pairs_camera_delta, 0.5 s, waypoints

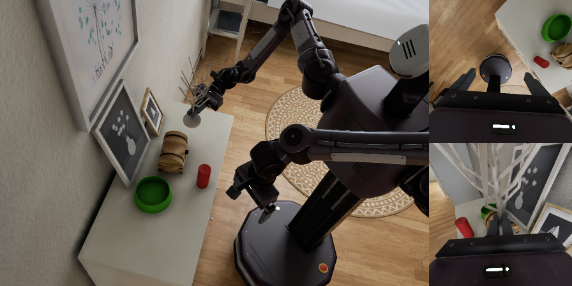R -86 -112 1300, -66 69 -30, -75 -58 31, 7. L 94 157 925, -11 58 81, -53 -72 44, 110. Camera 1190, 12 -58 -81

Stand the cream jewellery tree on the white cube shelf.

R: position x=+48 y=+3 z=+112 rotation rx=+0.5 ry=-1.3 rz=-2.1 grip=-7 | L: position x=+1 y=+0 z=+0 rotation rx=+0.0 ry=+0.0 rz=+0.0
